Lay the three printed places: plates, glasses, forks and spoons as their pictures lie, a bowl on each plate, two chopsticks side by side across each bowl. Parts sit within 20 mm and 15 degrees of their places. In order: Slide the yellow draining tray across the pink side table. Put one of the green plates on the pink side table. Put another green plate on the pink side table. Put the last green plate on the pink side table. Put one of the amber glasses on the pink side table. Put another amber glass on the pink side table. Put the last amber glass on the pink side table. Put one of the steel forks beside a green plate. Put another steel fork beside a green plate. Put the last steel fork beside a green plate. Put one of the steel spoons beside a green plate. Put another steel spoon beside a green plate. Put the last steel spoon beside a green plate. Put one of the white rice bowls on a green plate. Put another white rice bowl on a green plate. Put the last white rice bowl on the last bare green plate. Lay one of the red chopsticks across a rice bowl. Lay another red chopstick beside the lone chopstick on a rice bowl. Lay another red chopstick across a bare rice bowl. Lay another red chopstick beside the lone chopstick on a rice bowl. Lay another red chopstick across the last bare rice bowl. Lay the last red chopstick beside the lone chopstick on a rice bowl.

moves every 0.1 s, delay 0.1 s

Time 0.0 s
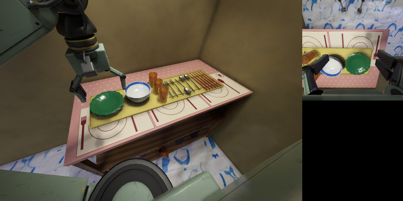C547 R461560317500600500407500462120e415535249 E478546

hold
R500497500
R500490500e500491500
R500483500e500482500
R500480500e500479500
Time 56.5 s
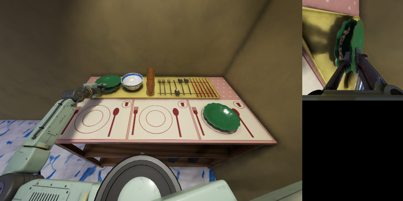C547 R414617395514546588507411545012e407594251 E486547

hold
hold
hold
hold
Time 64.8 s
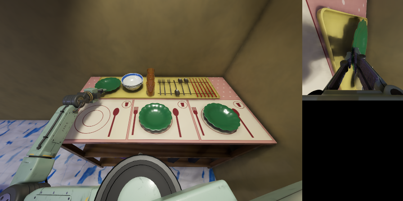C547 R413621389511549586506413549005e409601246 E486547

R500448499e494470502
R499452494502501500500e497480497
R495463477502504499500e500493480
R491476457502507499500e503505465
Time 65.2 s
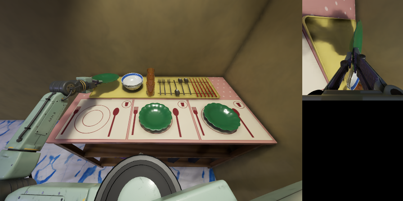C547 R413601388512551585507414551004e407589247 E486547

R489486446503509500500e507517457
R488493441503509500500e511524456
R488497438503510499500e514526457
R488499437502510499500e516525461
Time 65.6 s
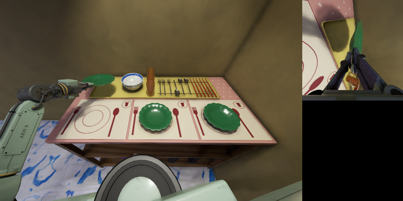C547 R409594366522550584513413548004e409594231 E486547

R488504439502510499500e517524466
R488509440502510499500e518523470
R488518443502510499500e520525473
R489528446502509499500e522527475
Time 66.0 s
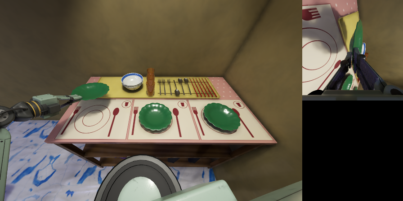C547 R404595340535548580519412544004e416603215 E486547

R492541458502507499500e522530482
R495549470501505499500e521531488
R497544484e516525494
R499532495e511517498
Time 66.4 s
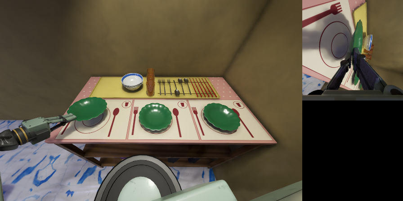C547 R400611321544546577523411540004e425615207 E486547

R500523499e507512500
R500516499501500500500e505509500
R500508499
hold
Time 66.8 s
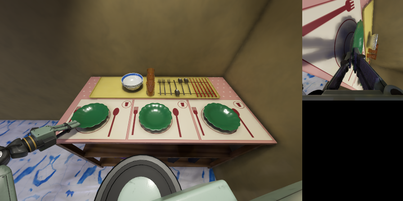C547 R399622319545545577523411539004e429621207 E486547

hold
R501504501500500500510
R500507500500500500506
R497505496
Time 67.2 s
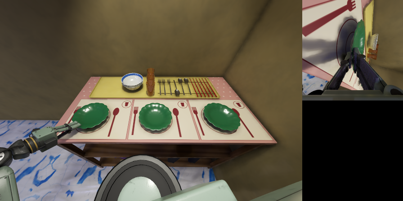C547 R400623319545545577523411539007e429622207 E486547

R494499490
R490490483
R488481479
R491475484e495483493
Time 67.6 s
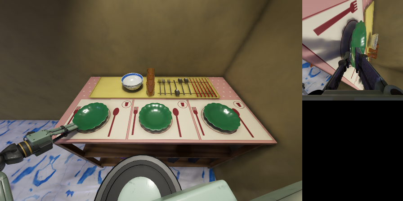C547 R396621314545545577523411539012e430621206 E486547

R496475493e493483496
R499485498
R500495500
hold
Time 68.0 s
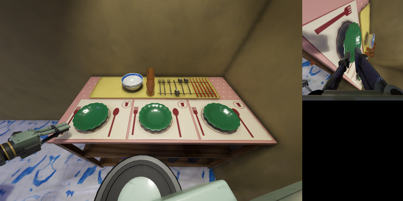C547 R395613311545546577523411539012e428616204 E486547

hold
R500500500 B504499500
B516496500
B529492500
B536490500
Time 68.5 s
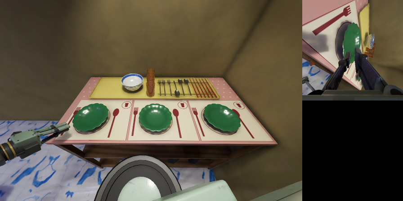C547 R395613311545545577523411539012e428616205 E486547

B531492500
B518496500
hold
hold
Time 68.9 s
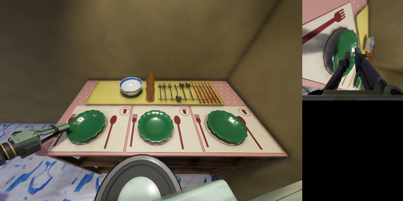C547 R395614311545546577523411539012e428616203 E486547

hold
hold
hold
hold
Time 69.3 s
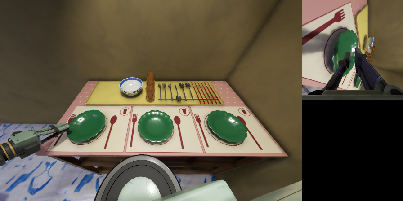C547 R395613311545545577523411539012e428616204 E486547

R502489501500501501540
R507478504499502502540
R520469512496505505540e486475503
R533466521494509508540e481466507
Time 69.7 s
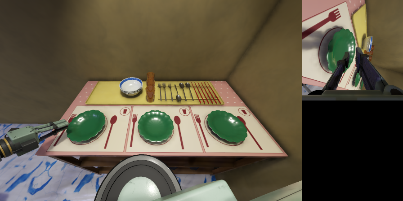C547 R397607312545547575526412540021e426614204 E486547

R543471527492512511540e479466514
R549479530492513513540e478466522
R551487531493513514538e480467524
R552491532493513515500e480466531
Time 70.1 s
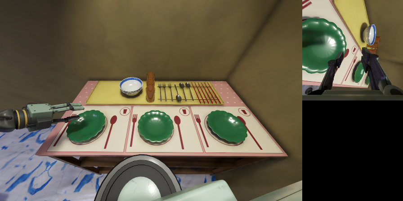C547 R416596324547564560548424543055e417599210 E486547

R551494532494513515500e482466534
R552496533495513515500e483465540
R552499532496512515500e486464544
R553499533497512516500e490464550
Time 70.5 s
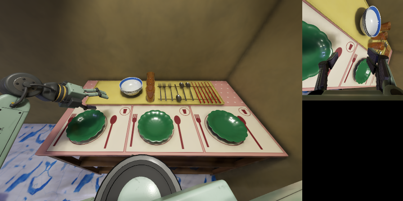C547 R439593338541579545572442538080e409582225 E486547

R551499533499512516500e495463554
R552501534499512516500e499464557
R552501534500511516500e505464560
R551500533501510516500e511465560
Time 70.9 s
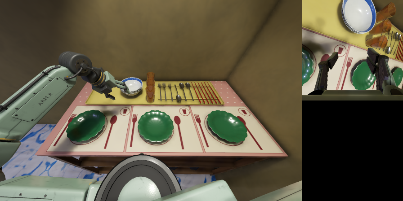C547 R462594353527589536590463524080e407567249 E486547

R551500533502510515500e518466561
R551501534503510515500e525467561
R551501534504509515500
R550501533505509515500e532488562
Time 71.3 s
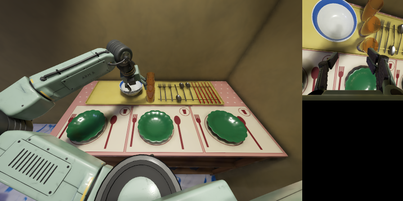C547 R484594367511593536598485509080e415551276 E486547

R539501526505507512500e527498549
R526504518504504507500e520497530
R513508510502502503500
R503512503
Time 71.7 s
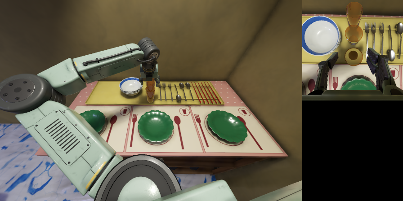C547 R500595377500591540600500500080e427547297 E486547

R499509500
hold
hold
R500507499
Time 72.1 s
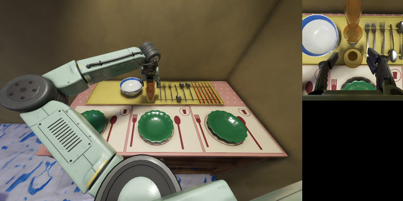C547 R500598377500591540600500499080e427548299 E486547

R500514499
R500519499
R500520499
R500519499
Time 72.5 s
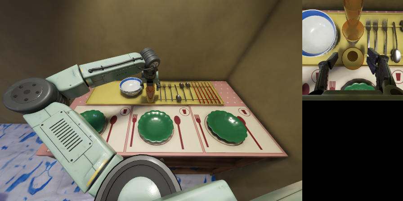C547 R500604377500591540600500499080e427551299 E486547

R500515500e500503501
R500509500
hold
hold
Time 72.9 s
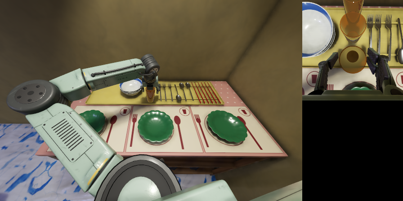C547 R500610377500591540600500499080e426553299 E486547

hold
R500500500500500500476
hold
hold
hold
